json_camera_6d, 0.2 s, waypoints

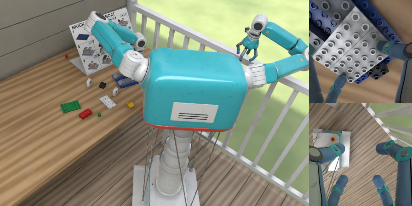R 489 -256 1603, -11 63 77, 76 55 -34, 62, tips 0 -38 123, 38 0 123, 0 37 123, -38 0 123. L -108 -194 1785, -11 72 69, -51 -63 58, 65, tips 0 38 120, 94 0 111, 0 -40 118, -96 0 109. Base. Camera 1134, 10 -72 -68
{"right": {"position": [0.489, -0.256, 1.603], "rotation": [0.639, -0.548, 0.541, 0.761, 0.551, -0.341], "gripper": 0.062, "thumb": [0.000, -0.038, 0.123], "index": [0.038, 0.000, 0.123], "middle": [0.000, 0.037, 0.123], "ring": [-0.038, 0.000, 0.123]}, "left": {"position": [-0.108, -0.194, 1.785], "rotation": [-0.853, 0.290, -0.434, -0.511, -0.635, 0.580], "gripper": 0.065, "thumb": [0.000, 0.038, 0.120], "index": [0.094, 0.000, 0.111], "middle": [0.000, -0.040, 0.118], "ring": [-0.096, 0.000, 0.109]}, "base": [0.000, 0.000, 0.000]}

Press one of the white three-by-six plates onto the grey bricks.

{"right": {"position": [0.489, -0.257, 1.605], "rotation": [0.645, -0.543, 0.538, 0.757, 0.554, -0.348], "gripper": 0.061, "thumb": [0.000, -0.038, 0.123], "index": [0.038, 0.000, 0.123], "middle": [0.000, 0.037, 0.123], "ring": [-0.038, 0.000, 0.123]}, "left": {"position": [-0.111, -0.176, 1.802], "rotation": [-0.853, 0.291, -0.433, -0.511, -0.632, 0.583], "gripper": 0.071, "thumb": [0.000, 0.042, 0.121], "index": [0.096, 0.000, 0.107], "middle": [0.000, -0.041, 0.121], "ring": [-0.096, 0.000, 0.109]}, "base": [-0.001, 0.000, 0.000]}
